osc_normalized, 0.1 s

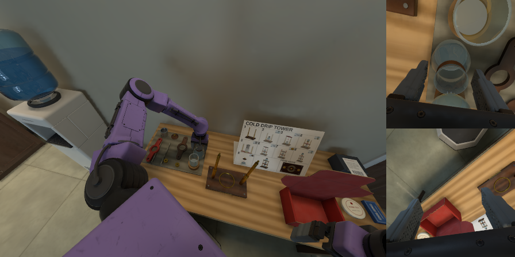R 281 -159 415, 0 0 -100, 0 100 0, 94. L 470 339 98, 0 0 -100, -50 86 0, 71. Base. Head 43 48. Camera 108 54 792, 49 46 -74, 68 -73 0

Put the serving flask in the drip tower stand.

[0.000, 0.000, 0.000, 0.000, 0.000, 0.000, -1.00, 0.002, -0.001, -0.001, 0.005, -0.005, 0.000, 0.16, 0.000, 0.000, 0.000, 0.000, 0.000]
